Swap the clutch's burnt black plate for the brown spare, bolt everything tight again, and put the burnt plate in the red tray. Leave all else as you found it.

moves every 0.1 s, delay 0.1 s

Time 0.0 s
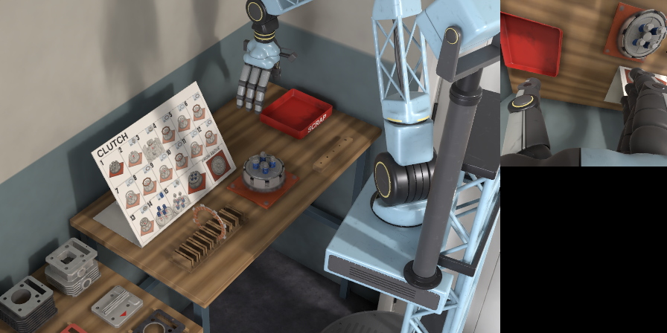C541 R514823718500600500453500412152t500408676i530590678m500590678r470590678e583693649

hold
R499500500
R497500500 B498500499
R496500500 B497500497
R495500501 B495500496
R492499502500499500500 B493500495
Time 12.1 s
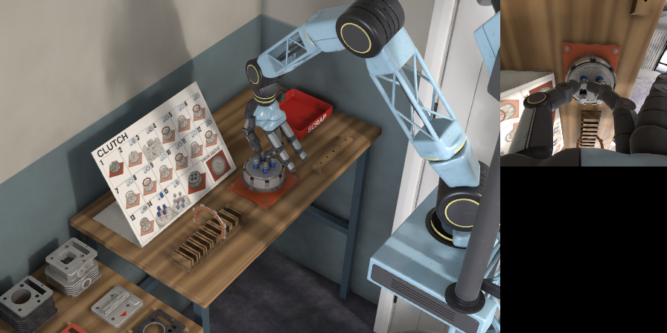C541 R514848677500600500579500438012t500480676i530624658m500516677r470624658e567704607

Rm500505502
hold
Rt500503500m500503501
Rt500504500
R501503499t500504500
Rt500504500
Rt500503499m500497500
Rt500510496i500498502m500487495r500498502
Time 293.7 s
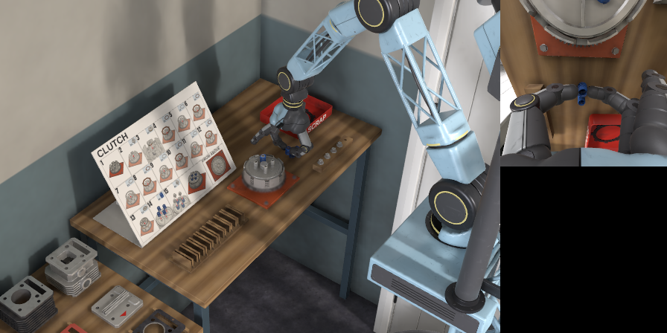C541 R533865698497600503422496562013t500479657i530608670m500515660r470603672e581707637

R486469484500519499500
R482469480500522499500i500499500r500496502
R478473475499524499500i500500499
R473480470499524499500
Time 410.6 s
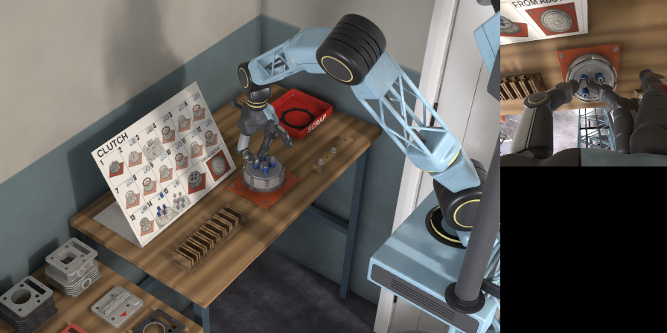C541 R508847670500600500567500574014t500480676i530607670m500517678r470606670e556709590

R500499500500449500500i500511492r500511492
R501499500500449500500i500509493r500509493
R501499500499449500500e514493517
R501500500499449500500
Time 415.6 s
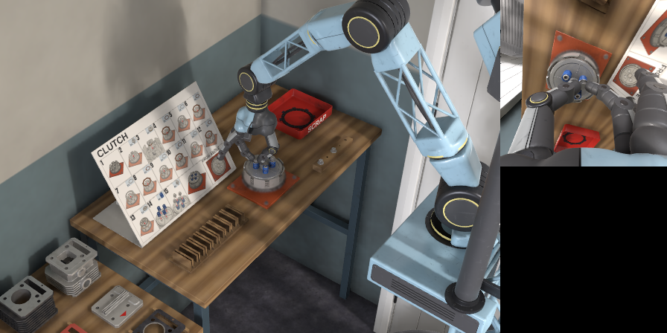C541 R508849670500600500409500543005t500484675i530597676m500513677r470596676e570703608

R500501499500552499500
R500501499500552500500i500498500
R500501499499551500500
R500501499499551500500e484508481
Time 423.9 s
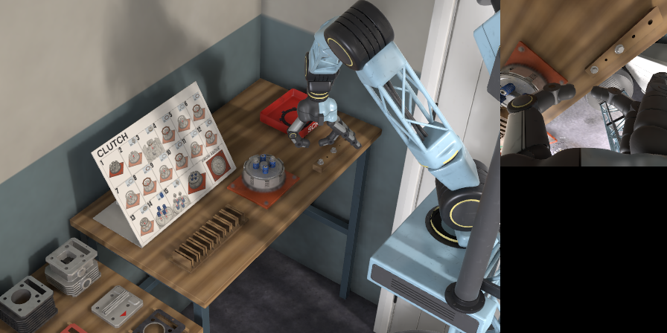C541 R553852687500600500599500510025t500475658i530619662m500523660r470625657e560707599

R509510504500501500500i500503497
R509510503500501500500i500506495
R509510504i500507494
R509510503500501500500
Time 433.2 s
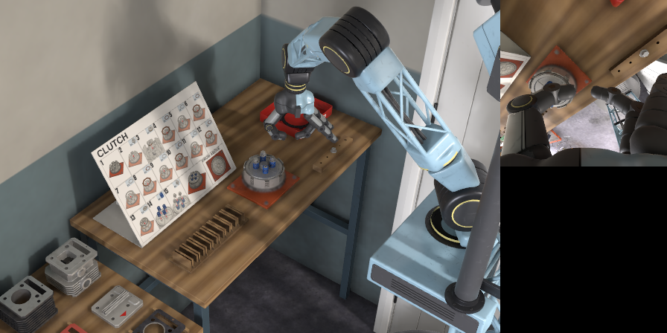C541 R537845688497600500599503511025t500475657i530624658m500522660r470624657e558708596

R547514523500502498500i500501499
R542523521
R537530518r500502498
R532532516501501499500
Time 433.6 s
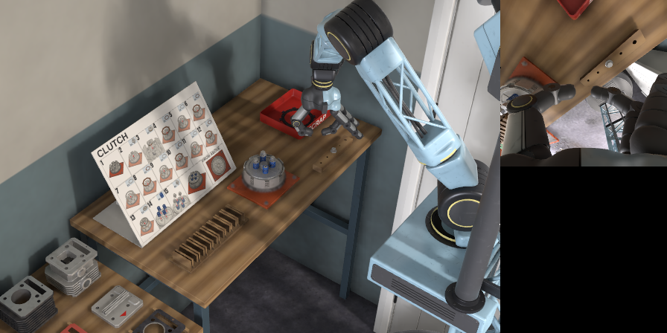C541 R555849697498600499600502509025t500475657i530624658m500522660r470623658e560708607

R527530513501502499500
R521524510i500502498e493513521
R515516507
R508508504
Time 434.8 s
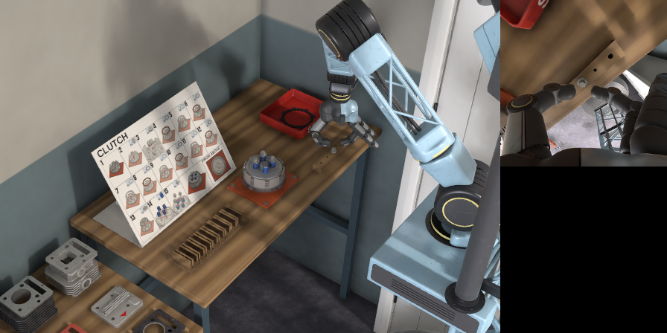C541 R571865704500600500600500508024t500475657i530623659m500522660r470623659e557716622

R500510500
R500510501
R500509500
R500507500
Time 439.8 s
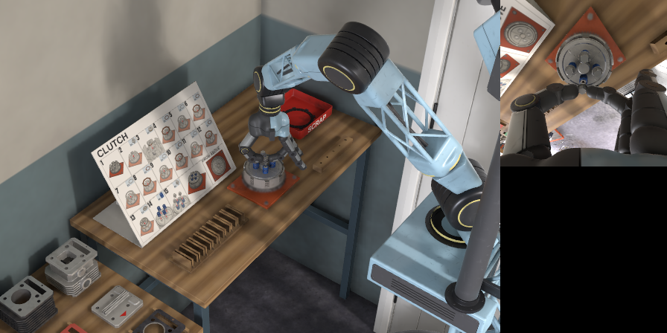C541 R516848665497600499599503512012t500479658i530603674m500515660r470602674e555709580

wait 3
R500502500
R501504500e497503497
R501505500
R501506499
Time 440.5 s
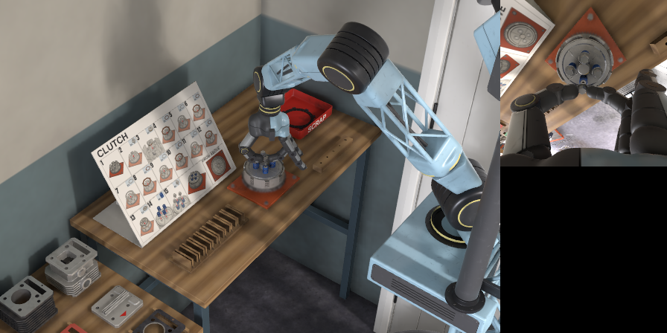C541 R516848665497600499599503512012t500479658i530603674m500515660r470602674e555710580

R500506500
R500507500
R500506500
R501505500
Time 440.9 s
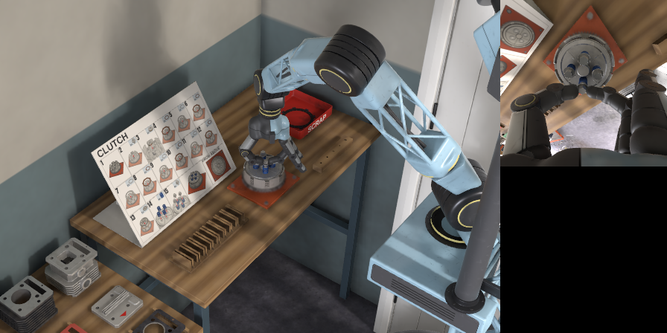C541 R516851665497600499599503512012t500479658i530603674m500515660r470602674e553711580

R501503500
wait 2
Rt500502499i500503498m500497499r500503498
Rt500500501i500501500m500499500r500501500
Rt500499500m500501500
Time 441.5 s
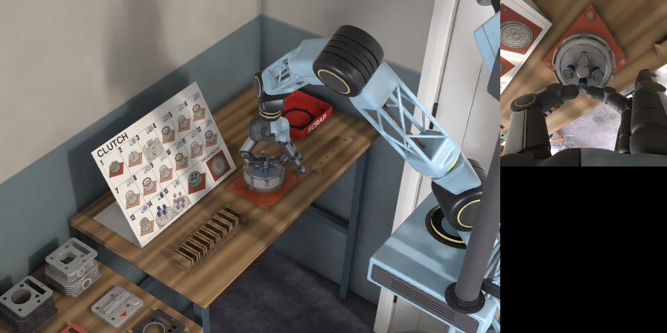C541 R516852665497600499599503512012t500479658i530603674m500515660r470602674e553712581

hold
R500498500t500498500m500502500
R500495500t500498500m500503500
R500490500t500495500i500506497m500507500r500506496
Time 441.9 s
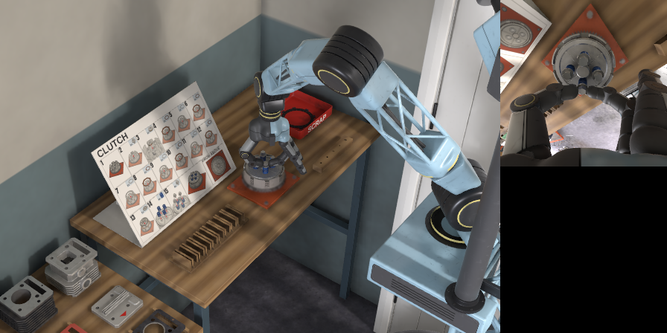C541 R516852665497600499599503512014t500479658i530603673m500516660r470602674e553712581

R500486500t500496500i500513491r500513491
R500482500t500498500r500516489
R500480500i500514489r500515488
R500483500i500511491r500511491
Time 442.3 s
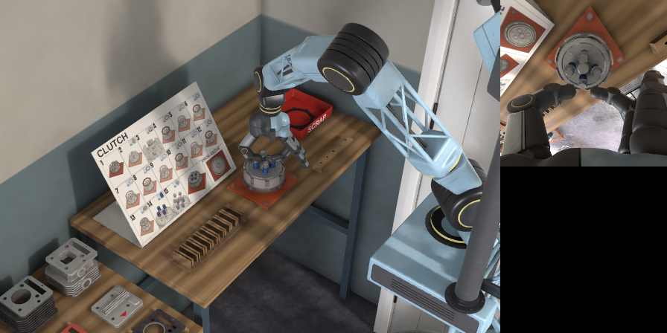C541 R516847665497600499599503512024t500475658i530611668m500522660r470613667e556709579

R500489500r500507494
R500494501i500505496
Ri500505496r500502498
hold
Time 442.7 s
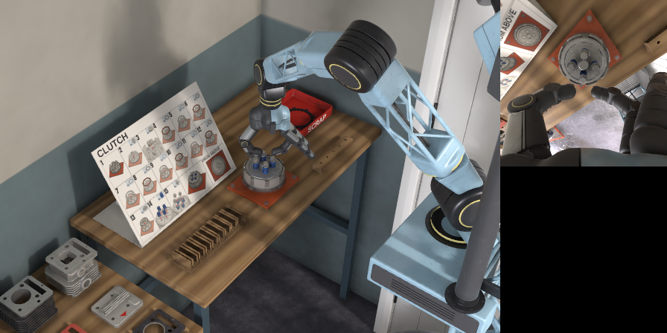C541 R516842665497600499599503512024t500475658i530620661m500523660r470624658e558707578

Ri500503497
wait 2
Ri500504497
R500501500
Ri500503497
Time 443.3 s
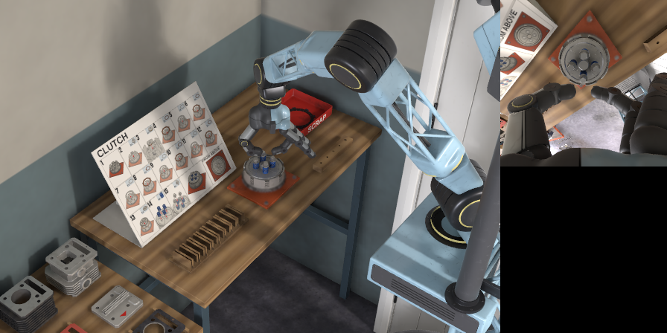C541 R516842665497600499599503512024t500475658i530622659m500523660r470624657e558707578

Ri500501499
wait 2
Rt500497503m500503503
Rt500483514m500517513
Rt500462520m500542520
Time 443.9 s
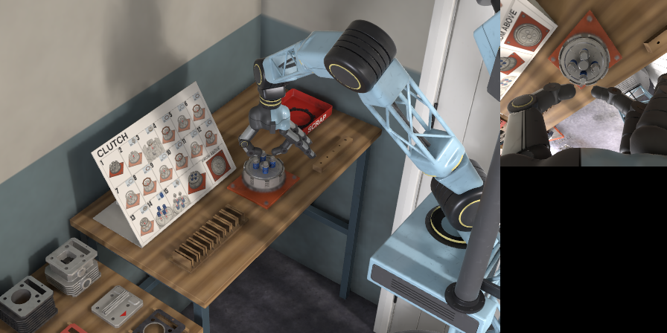C541 R516842665497600499599503512027t500474659i530625657m500524661r470624657e558707578

Rt500445516m500553516
Rt500447506m500547506
Rt500468500m500528499
Rt500481496m500516497
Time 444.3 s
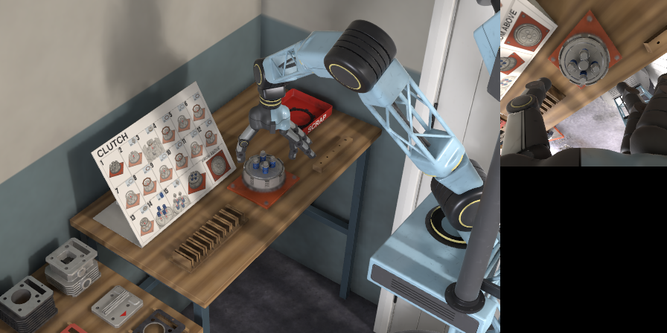C541 R516842665497600499599503512136t500420679i530625657m500579680r470624657e558707578

hold
hold
R500500500500497500500t500501499m500496500
R500500500500493500500t500506500m500491500
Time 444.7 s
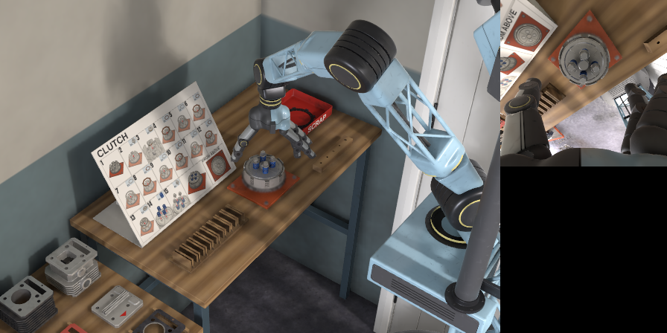C541 R516842665497600499599503513152t500409676i530625657m500590678r470624657e558707578

R500500500500486500500t500509500m500489500
R500500500500480500500t500510500m500489500
R500500500500474500500t500510500m500490500
R500500500500470500500t500508500m500489500
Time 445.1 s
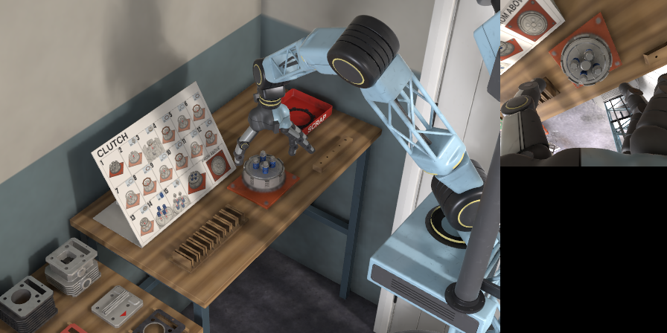C541 R516842665497600499594503534134t500419676i530625657m500576678r470624657e560706581

R500499500500469500500t500507500m500489500
R500500500500469500500t500506500m500489500e508495510
R500500500500469500500t500507499m500489500
R500500501500469500500t500507499m500488500
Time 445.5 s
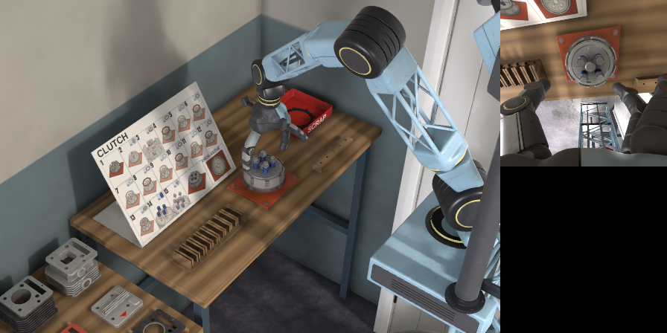C541 R516842665498600498570503571113t500427677i530625657m500564678r470624657e564703586

R500499501500469501500t500508499m500488500
R500500500500469501500t500509500m500488500
R500500499500469500500t500509500m500488500
R500500500501469500500t500510500m500488500
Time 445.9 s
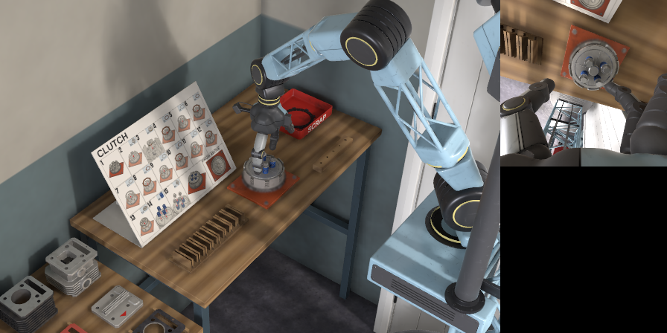C541 R516842665499600497532503595091t500436676i530625657m500550678r470624657e567701591

R500500501501469500500t500510500m500488500
R500499500500468500500t500510500m500488500e505497508
R500499500500469500500t500509500m500488500
R500500500500469500500t500510500m500488500
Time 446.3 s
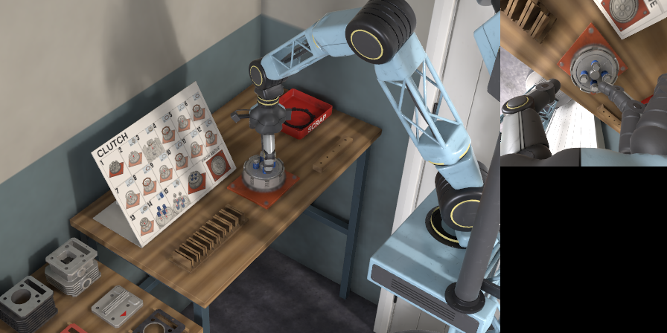C541 R516842665500600498488502599066t500446676i530625657m500536678r470624657e570700594

R500500500500469500500t500511500m500488500
R500500500500469500500t500512500m500488500
R500500500500469500500t500512500m500494500
R500500500500469500500t500512500m500494500
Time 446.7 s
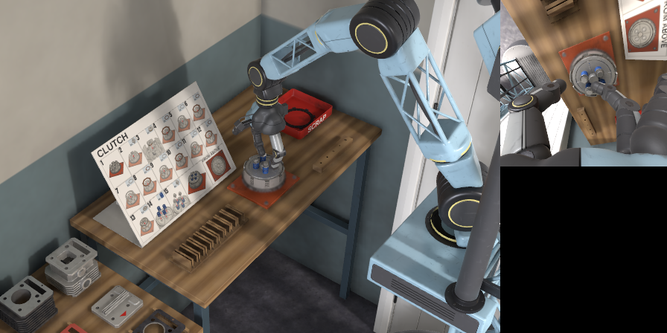C541 R516842665501600498446502584041t500458676i530625657m500522678r470624657e573699598

R500500501500469501500t500512500
R500500500500469501500t500512500
R500499500500469500500t500512500
R500500500500469500500t500503499i500499501m500495498e504499505
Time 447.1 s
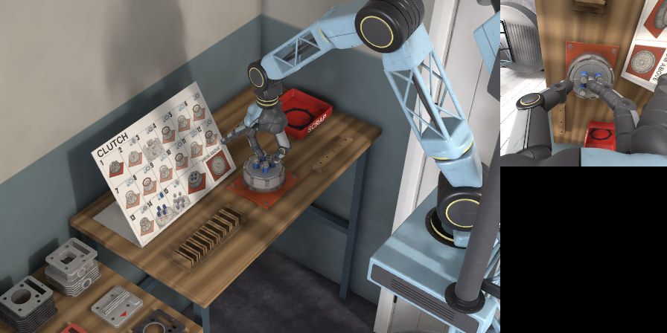C541 R516842665501600499415501553024t500471676i530625657m500518678r470624657e576698602

R500500500500469500500t500510496i500495504m500483493r500495504
R501500500500469500500t500502500i500499500m500501500r500501500
R500499500500469500500t500503501i500501499
R500500500500469500500t500501502
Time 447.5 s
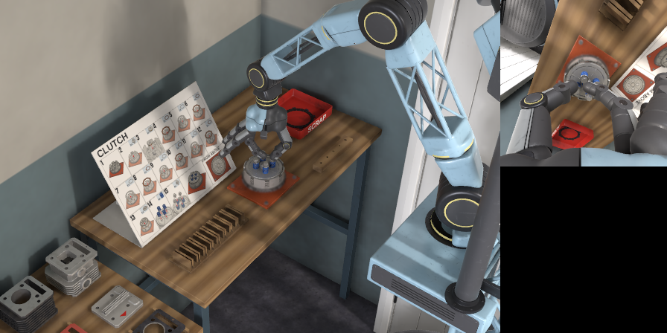C541 R516842665502600500401502511009t500478674i530622659m500511676r470623658e578697604

R500500500500469501500t500501500i500501499m500499500r500501500
R500500501500469501500t500508496i500495504m500485494r500494505
R500500501500469500500t500502500i500500501m500501500r500499501
R500500500500468500500r500500499
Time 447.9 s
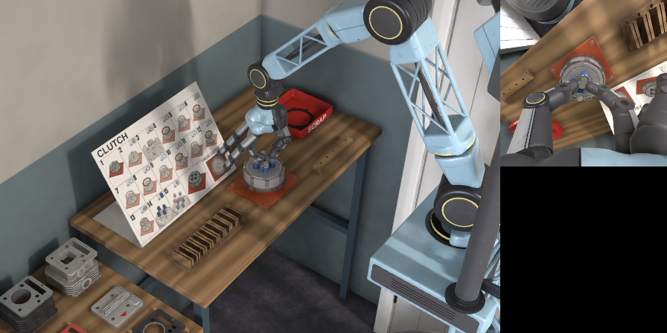C541 R516842665501600500406501467005t500481674i530622659m500509675r470622660e581697608

R500500499500468500500t500498502i500503498r500505496
R500500500500469500500r500505496
R500500500500469500500
R500500501500469500500e504499505
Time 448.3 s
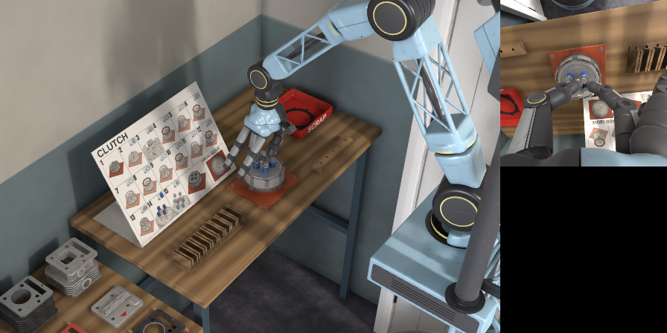C541 R515842665501600501429501429014t500480676i530625656m500517678r470623659e583696611

R501500501500469500500
R500500500500469500500
R500500500499469500500
R500500500499469500500
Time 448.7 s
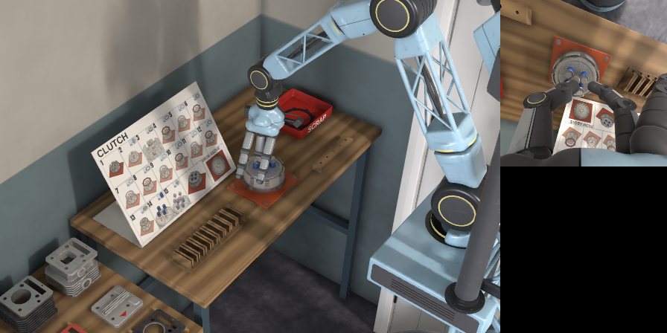C541 R515842665501600501467501406014t500480676i530625657m500518678r470625657e585696613

R500500500500469500500
R499500500500469501500
R500500500500469501500
R500500500500469500500
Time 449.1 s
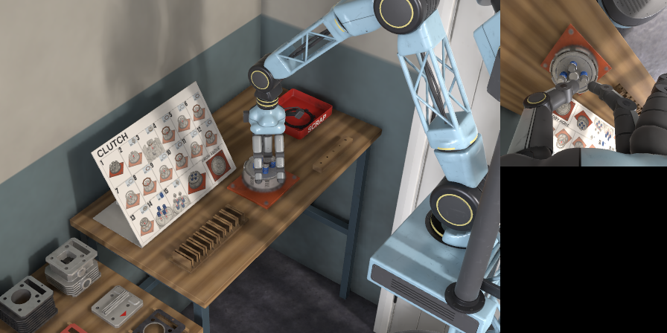C541 R515842665500600500511500401015t500480676i530625657m500518678r470625657e587696617

R500500500500472500500
R500500500500476500500
R501500500500483500500e501500502
R500500500500489500500
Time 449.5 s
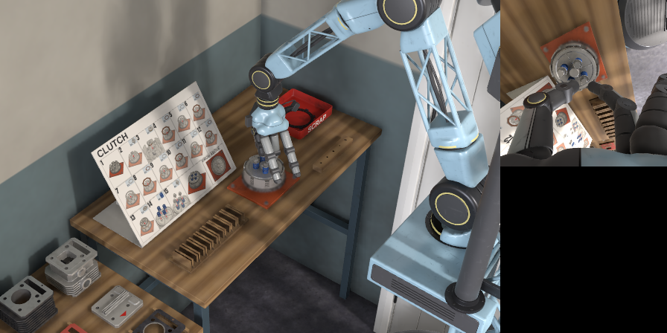C541 R515843665500600501547500412015t500480676i530625657m500518678r470625657e589696620

R499500500500495500500
R500500500
hold
hold
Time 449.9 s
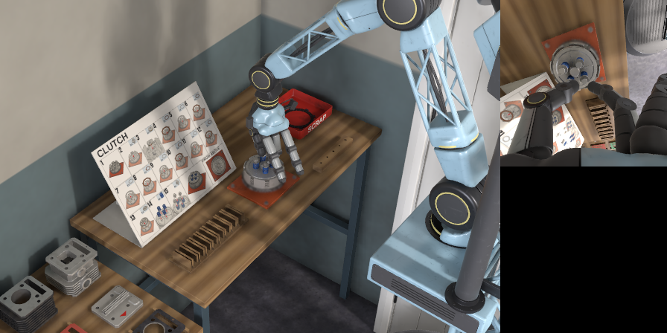C541 R515843665500600500553500415015t500480676i530625657m500518678r470625657e589696620

R500502500500499500500
R500506500500497500500
R500510500500495500500
R500512500500494500500
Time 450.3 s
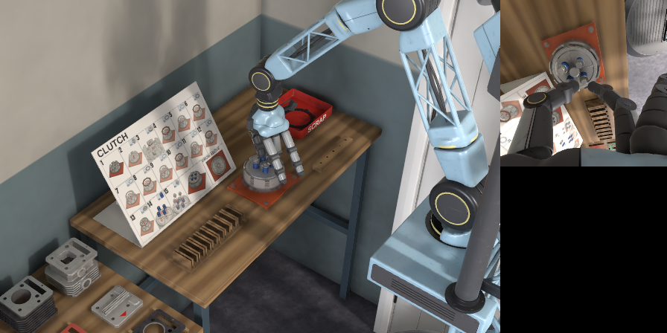C541 R515844665500600500555500417015t500480676i530625657m500518678r470625657e589696620

R501511500500495500500
R501508499500496500500
R500504499
hold
